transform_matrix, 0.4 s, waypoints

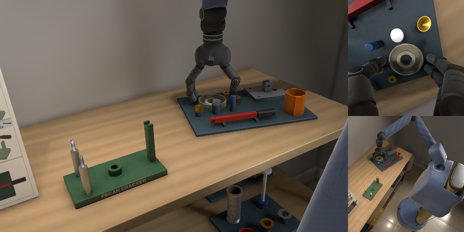R 743 -90 42, 0 0 -100, 66 75 0, 101, tips 0 -63 177, 15 61 178, -15 61 178. Camera -75 464 481, 79 -40 -46, -47 -88 -4
matrix: -0.751 0.660 -0.002 0.743 0.660 0.751 -0.004 -0.090 -0.001 -0.004 -1.000 0.042; gripper: 0.101; thumb: 0.000 -0.063 0.177; index: 0.015 0.061 0.178; middle: -0.015 0.061 0.178

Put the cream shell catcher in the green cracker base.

matrix: -0.751 0.660 -0.001 0.743 0.660 0.751 -0.003 -0.090 -0.001 -0.003 -1.000 0.034; gripper: 0.093; thumb: 0.000 -0.058 0.177; index: 0.015 0.057 0.178; middle: -0.015 0.057 0.178
